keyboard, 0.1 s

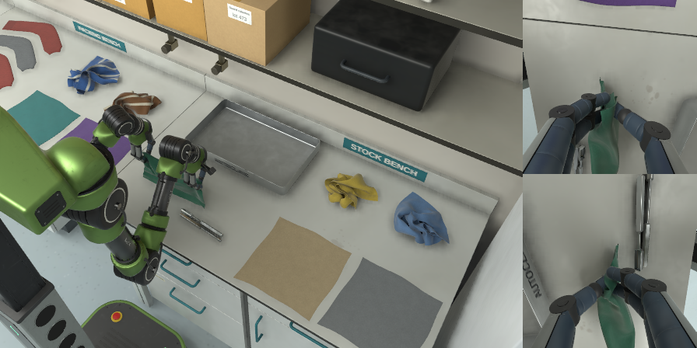R -224 1324 1057, -1 100 -2, -57 -2 -82, 0, tips 0 -5 146, 12 4 147, -12 7 147. L -415 1324 1178, -1 100 -2, 54 3 84, 0, tips 0 6 146, 12 -8 147, -12 -7 147. Base. Camera 1437, -1 77 64, 100 1 0

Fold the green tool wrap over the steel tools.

R> a3 L> a3
